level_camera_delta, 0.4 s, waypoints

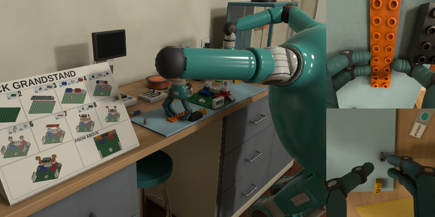R 334 423 1550, 0 100 0, -72 0 69, 20, tips 0 -19 146, 12 18 147, -12 18 147. L 55 486 1117, -1 100 0, 72 1 -69, 28, tips 0 24 129, 12 -21 131, -12 -21 131. Base. Camera 494, 0 37 93, 100 0 0

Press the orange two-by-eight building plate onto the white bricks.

R500500500500500500501t500500500i500500500m500500501 L500496500500500500483t500493497i500506498m500506498 B500500500
